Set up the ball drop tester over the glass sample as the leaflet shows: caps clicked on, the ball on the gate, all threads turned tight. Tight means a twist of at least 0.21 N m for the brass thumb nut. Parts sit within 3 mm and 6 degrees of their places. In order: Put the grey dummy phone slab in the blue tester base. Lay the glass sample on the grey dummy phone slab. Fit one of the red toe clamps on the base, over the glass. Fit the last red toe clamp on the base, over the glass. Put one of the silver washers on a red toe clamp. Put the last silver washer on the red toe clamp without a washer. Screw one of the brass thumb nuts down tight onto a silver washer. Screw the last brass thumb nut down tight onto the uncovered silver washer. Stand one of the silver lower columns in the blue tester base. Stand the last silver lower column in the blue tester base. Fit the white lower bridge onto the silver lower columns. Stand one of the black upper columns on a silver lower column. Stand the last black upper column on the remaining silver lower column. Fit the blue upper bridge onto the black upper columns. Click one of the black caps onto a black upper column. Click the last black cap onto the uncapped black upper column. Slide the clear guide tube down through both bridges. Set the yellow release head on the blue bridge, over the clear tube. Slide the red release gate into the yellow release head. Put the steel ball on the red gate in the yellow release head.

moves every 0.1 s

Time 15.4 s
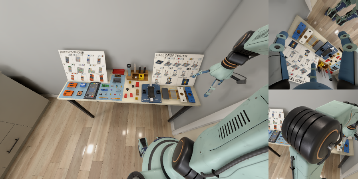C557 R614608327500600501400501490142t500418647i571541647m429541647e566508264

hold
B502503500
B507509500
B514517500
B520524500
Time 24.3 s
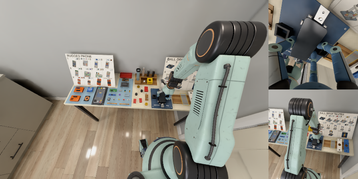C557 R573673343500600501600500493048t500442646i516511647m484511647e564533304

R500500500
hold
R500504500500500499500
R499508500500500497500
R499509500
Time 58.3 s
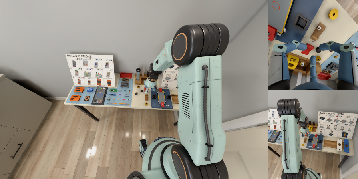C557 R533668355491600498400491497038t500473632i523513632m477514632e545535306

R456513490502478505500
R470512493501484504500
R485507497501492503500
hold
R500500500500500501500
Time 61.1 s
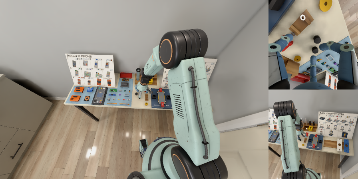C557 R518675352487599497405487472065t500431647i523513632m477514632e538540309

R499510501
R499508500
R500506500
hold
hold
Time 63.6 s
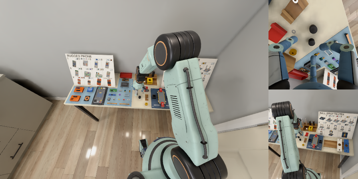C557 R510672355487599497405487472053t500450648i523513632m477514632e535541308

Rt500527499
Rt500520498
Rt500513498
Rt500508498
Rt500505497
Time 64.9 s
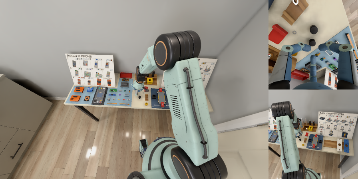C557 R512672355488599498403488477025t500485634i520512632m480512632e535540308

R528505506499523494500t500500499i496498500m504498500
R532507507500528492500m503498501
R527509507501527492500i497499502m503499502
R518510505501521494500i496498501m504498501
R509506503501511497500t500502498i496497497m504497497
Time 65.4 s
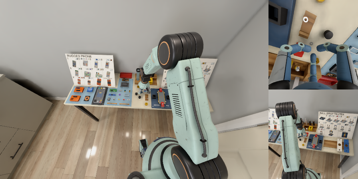C557 R526677358499600500402499521018t500485633i516509633m484509633e539543311

Rt500509494i489493491m512493491
Rt500502499i497498498m504498498
Rt500503499i494497498m506497498
Rt500494504i504503505m495503505
R500501500
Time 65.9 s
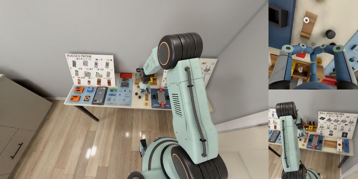C557 R527677359500600501403500524004t500489630i508505629m492505629e539543311

hold
R500500500
hold
hold
R500511500500501499500
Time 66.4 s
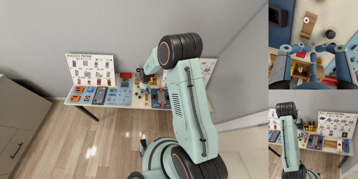C557 R527677359500600501403500524013t500485633i512508632m487508632e539543311

R500521500
R500520500
R500513500
R500507500
hold
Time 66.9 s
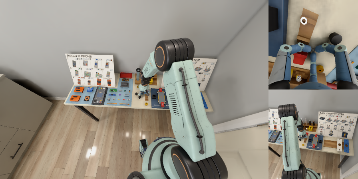C557 R527685359501600501403501524013t500485632i512508632m487508632e537549315

hold
Rt500505500i496498500m504498500
hold
Rt500505500i496498500m504498500
Rt500504501i497498501m504498501
Rt500501499i499499499m502499499
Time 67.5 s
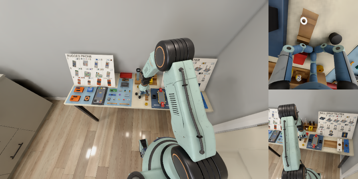C557 R527685359501600501403500524006t500490633i509506633m490506633e537549314

Rt500502497i496497496m504497496
hold
hold
hold
R500500500
R500498500
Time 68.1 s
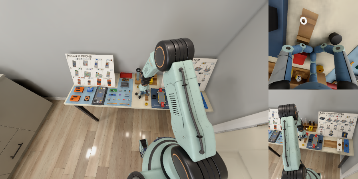C557 R527685359501600501403501524006t500489632i509506632m490506632e537549314

R501495500
R501491500
R505482500
R513474501
R527472502
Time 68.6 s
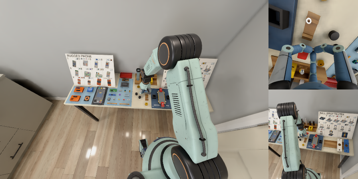C557 R528679359501600501403500525006t500489632i509506632m490505632e540543311

R541475504
R550482505
R554490504
R552498504
R548503503
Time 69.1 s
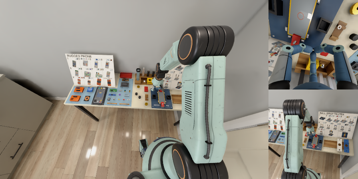C557 R556669361500600501403500524006t500489632i509506632m490505632e554537308

R538506502
R526507502
R512505501
hold
R500500500
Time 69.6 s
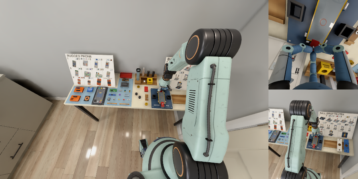C557 R568672361501600501403501524006t500489632i509506632m490505632e561539310

hold
hold
R500502501
R500504501500500501500
R500505501
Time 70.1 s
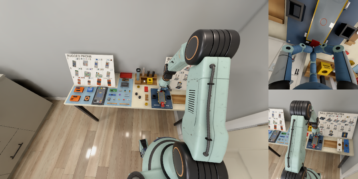C557 R568672362500600501403500524006t500489632i509506632m490505632e561540310

R500505501
R500506500
R500507500
R500505500
hold
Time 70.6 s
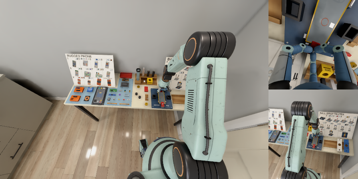C557 R568675362500600501403500524006t500489632i509506632m490505632e561542312

hold
Rt500502499i497498498m503499498
Rt500501500i499499500m501500500
Rt500499500i501501500m499501500
Rt500496500i503502500m497502500
Rt500494500i505503500m495503500
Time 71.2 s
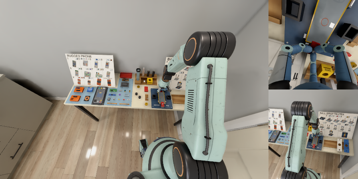C557 R568675362500600501403500524010t500486632i511507632m489507632e561542312

Rt500495500
Rt500497500i503502500
hold
Rm499501500
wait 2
R500498500t500502499i499499499m502499499
R500495500t500506497i494496496m507496496
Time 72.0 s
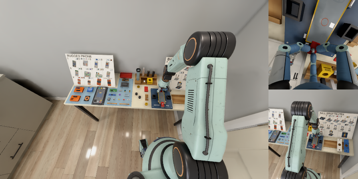C557 R568675362500600501403500524018t500483632i515509632m485509632e561542312

R500491500t500502499i498498499m502498499
R499488499500501500500t500505498i493496496m507496496
R491485494500504500500t500500501i500500501m500500501
R479484487500507500500t500504499i495497498m505497498
R464489477500511500500t500497503i504502504m496502504
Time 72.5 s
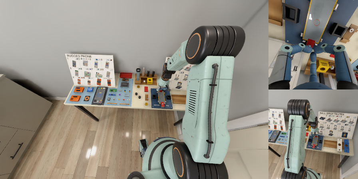C557 R563668359500600501405500530006t500488630i509505629m491505629e558536307

R453496470500514500500t500497502m496502503
R448505468500515500500
R451513470499514500500
R464518478499511501500
R479519487500508501500
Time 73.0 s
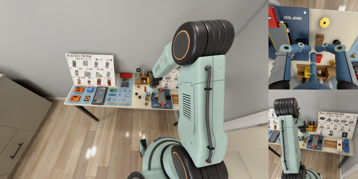C557 R539672344501600501415500553013t500485632i513507633m487507632e545533304

R490513493
hold
hold
hold
R500510501
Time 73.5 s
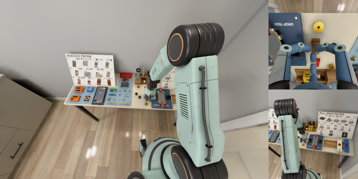C557 R536675342500600501417499556014t500485632i513507633m487507632e543535305

R500520500
R500520500500501500500
R500513500
R500507500
hold
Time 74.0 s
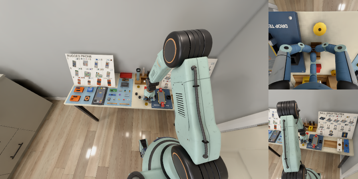C557 R536682343500600501417500556013t500485632i513507633m487507632e542540310

hold
Rt500504501i495498500m504498500
hold
Rt500505501i495497500m504498500
Rt500504501i495497500m504498500
